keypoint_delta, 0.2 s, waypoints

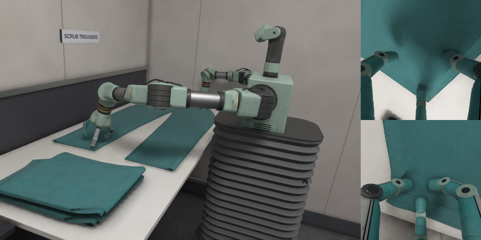R 210 484 1864, 0 100 0, -94 0 34, 29, tips 0 -24 145, 20 11 145, -19 11 144. L -348 475 1096, -32 94 12, 74 17 66, 80, tips 0 48 146, 41 -24 147, -42 -24 146. Base. Camera 1299, 3 31 95, 100 -8 0

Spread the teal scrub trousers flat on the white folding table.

R500502500515501496485501506t500494502i507504503m492505503 L502503499503501501497499496t500501500i500500500m498501500 B500500500
